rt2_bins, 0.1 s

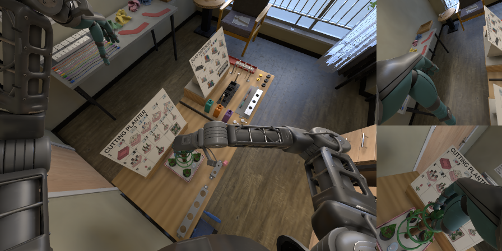R 347 -10 329, -1 1 -100, 28 96 1, 19, tips 14 28 124, 24 62 125, 6 63 125, -10 43 56. L 680 185 600, 0 0 -100, -98 18 0, 96, tips 15 12 123, 21 -106 124, 4 -106 125, -13 -107 122. Base. Head -10 66. Camera 219 -10 893, 40 -7 -91, -17 -99 0

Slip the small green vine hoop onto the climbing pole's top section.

0 128 128 135 128 128 128 144 128 124 128 128 133 128 128 133 128 128 128 130 128 128 128 128 128 128 0 128 128 128 128 128 128 128 128 128 128 128 128 128 128 128 128 128
